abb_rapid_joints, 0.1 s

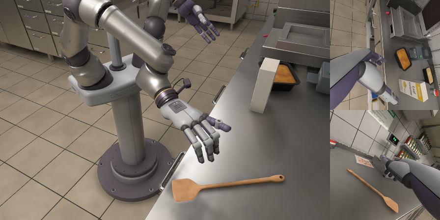R joints -12 43 83 56 -29 -56, 735 -177 83, 55 4 -83, 82 -23 53, 0, tips 71 105 88, 27 98 126, 6 103 133, -16 97 127. L joints -34 -4 127 112 -63 26, 385 217 203, 91 -11 -39, 18 -74 64, 106, tips 17 12 136, 28 -115 137, 6 -116 138, -18 -116 134. Camera 997 -509 549, -61 48 -63, 63 77 -2
T_ROB_R: MoveAbsJ [-11.7,43.0,82.8,56.3,-29.3,-56.1], vmax, fine, tool0;
T_ROB_R: g_MoveTo 0.0;
T_ROB_R: Set_thumb [70.9,105.2,87.6];
T_ROB_R: Set_index [27.1,98.0,126.3];
T_ROB_R: Set_middle [5.5,102.7,133.1];
T_ROB_R: Set_ring [-16.0,96.5,127.1];
T_ROB_L: MoveAbsJ [-33.6,-4.2,127.1,112.4,-63.0,26.0], vmax, fine, tool0;
T_ROB_L: g_MoveTo 105.6;
T_ROB_L: Set_thumb [16.5,12.1,135.8];
T_ROB_L: Set_index [28.4,-114.9,137.3];
T_ROB_L: Set_middle [5.5,-115.6,137.8];
T_ROB_L: Set_ring [-17.6,-116.1,133.8];

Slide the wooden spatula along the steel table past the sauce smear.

T_ROB_R: MoveAbsJ [-10.8,50.2,74.7,55.8,-26.7,-63.0], vmax, fine, tool0;
T_ROB_R: Set_thumb [70.8,105.4,87.4];
T_ROB_R: Set_index [27.1,97.8,126.2];
T_ROB_R: Set_middle [5.5,102.8,132.8];
T_ROB_R: Set_ring [-15.7,96.4,127.1];
T_ROB_L: MoveAbsJ [-33.6,-4.3,127.1,112.4,-63.0,26.0], vmax, fine, tool0;
